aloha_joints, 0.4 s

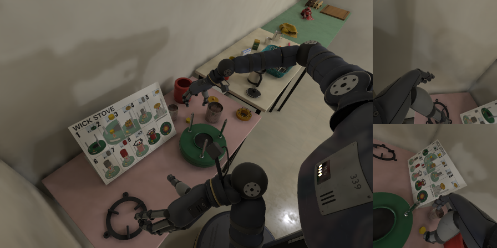R joints 28 78 -49 100 77 -36 -3, 496 -410 963, 0 0 -100, 93 37 0, 65, tips 15 6 125, 24 85 126, 6 88 125, -10 40 66, -21 39 60. L joints 18 3 -44 134 -47 -115 105, 467 111 1135, 74 -20 -64, -26 -97 0, 96, tips 15 12 123, 21 -106 124, 4 -106 125, -13 -107 122, -28 -104 102. Torso joints 823. Camera 393 261 1621, 12 -63 -77, -95 -30 10
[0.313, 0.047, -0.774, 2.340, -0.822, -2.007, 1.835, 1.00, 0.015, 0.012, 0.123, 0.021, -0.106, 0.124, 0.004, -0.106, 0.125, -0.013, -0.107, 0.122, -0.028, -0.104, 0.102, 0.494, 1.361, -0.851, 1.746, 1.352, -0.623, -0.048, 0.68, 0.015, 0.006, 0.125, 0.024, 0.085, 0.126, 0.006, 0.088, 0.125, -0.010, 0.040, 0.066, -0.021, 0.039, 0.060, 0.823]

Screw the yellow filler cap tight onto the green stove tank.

[0.313, 0.047, -0.774, 2.339, -0.823, -2.006, 1.835, 1.00, 0.015, 0.012, 0.123, 0.021, -0.106, 0.124, 0.004, -0.106, 0.125, -0.013, -0.107, 0.122, -0.028, -0.104, 0.102, 0.467, 1.156, -0.833, 1.353, 1.722, -0.656, -0.767, 0.53, 0.015, 0.017, 0.124, 0.023, 0.077, 0.125, 0.006, 0.080, 0.125, -0.010, 0.040, 0.065, -0.021, 0.039, 0.059, 0.823]
